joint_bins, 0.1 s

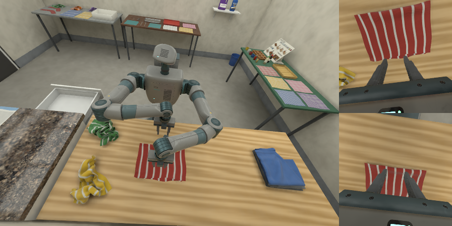R joints 103 12 -83 111 -75 94 101, 460 44 972, 0 0 -100, 0 100 0, 57. L joints 98 15 -82 75 95 -101 -118, 680 46 972, 0 -1 -100, 0 100 -1, 53. Torso joints 585. Base. Camera 909 39 1752, -63 4 -77, -7 99 11

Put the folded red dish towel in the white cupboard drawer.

128 128 128 128 128 128 128 114 128 128 128 128 128 128 128 107 128 130 130 128
